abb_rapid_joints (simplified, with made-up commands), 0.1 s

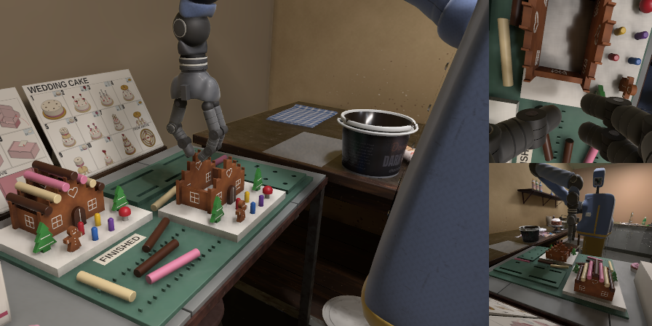R joints 121 21 -116 116 -66 22 -15, 645 -25 189, -4 -2 -100, -95 -30 4, 17, tips 0 -20 176, 15 19 178, -15 19 178. Torso joints 620. Camera 13 620 503, 57 -74 -36, -78 -62 4
MoveAbsJ [121.0,21.3,-115.7,115.8,-66.5,22.2,-15.4], v10, fine, tool0;
g_MoveTo 16.8;
Set_thumb [0.0,-20.3,176.3];
Set_index [15.2,18.9,177.9];
Set_middle [-15.2,19.0,177.8];
Set_torso [620.5];

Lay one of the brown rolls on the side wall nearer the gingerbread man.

MoveAbsJ [119.3,17.2,-115.0,113.7,-64.6,20.5,-15.7], v300, fine, tool0;
g_MoveTo 17.0;
Set_thumb [0.0,-20.4,176.3];
Set_index [15.2,19.1,177.8];
Set_middle [-15.2,19.1,177.7];
Set_torso [619.6];
